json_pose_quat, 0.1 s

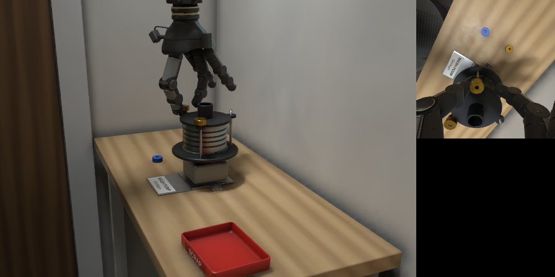R 628 1 173, 3 1 -100, 97 25 4, 40, tips 0 -38 177, 30 124 158, 0 25 178, -30 124 158. Camera 51 -839 409, 57 76 -31, 80 -60 0
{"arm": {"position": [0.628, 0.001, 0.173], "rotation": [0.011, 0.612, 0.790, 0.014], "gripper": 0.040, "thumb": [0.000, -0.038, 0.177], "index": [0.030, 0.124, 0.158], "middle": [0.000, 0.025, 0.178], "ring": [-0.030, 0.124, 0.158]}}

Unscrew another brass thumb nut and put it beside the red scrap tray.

{"arm": {"position": [0.631, -0.018, 0.172], "rotation": [0.014, 0.611, 0.791, 0.017], "gripper": 0.033, "thumb": [0.000, -0.029, 0.176], "index": [0.030, 0.125, 0.157], "middle": [0.000, 0.028, 0.178], "ring": [-0.030, 0.125, 0.157]}}
